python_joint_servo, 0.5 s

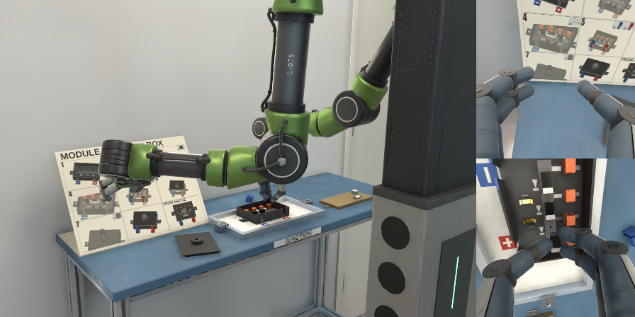R joints -8 22 58 5 -109 6, 550 -143 922, 17 3 -98, 98 3 17, 6, tips 0 -12 144, 12 12 146, -12 11 146. L joints 47 -5 97 64 -95 25, 501 402 1060, 82 -3 -58, -3 -100 0, 50, tips 0 34 146, 12 -33 146, -12 -33 147. Torso joints 845. Base. Camera -617 861 1434, 78 -58 -24, -60 -80 0
right.servo_j([-0.144, 0.384, 1.006, 0.080, -1.908, 0.107])
right.gripper.move(0.006)
right.move_thumb(0.000, -0.012, 0.144)
right.move_index(0.012, 0.012, 0.146)
right.move_middle(-0.012, 0.011, 0.146)
left.servo_j([0.822, -0.081, 1.701, 1.118, -1.664, 0.435])
left.gripper.move(0.050)
left.move_thumb(0.000, 0.034, 0.146)
left.move_index(0.012, -0.033, 0.146)
left.move_middle(-0.012, -0.033, 0.147)
torso.move(0.845)
base.move(0.000, 0.000, 0.000)

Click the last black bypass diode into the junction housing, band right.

right.servo_j([-0.145, 0.489, 0.772, 0.076, -1.860, 0.092])
right.gripper.move(0.000)
right.move_thumb(0.000, 0.006, 0.136)
right.move_index(0.012, -0.002, 0.140)
right.move_middle(-0.012, -0.003, 0.140)
left.servo_j([0.823, -0.082, 1.703, 1.118, -1.666, 0.435])
left.move_thumb(0.000, 0.035, 0.146)
left.move_index(0.012, -0.032, 0.147)
left.move_middle(-0.012, -0.032, 0.147)
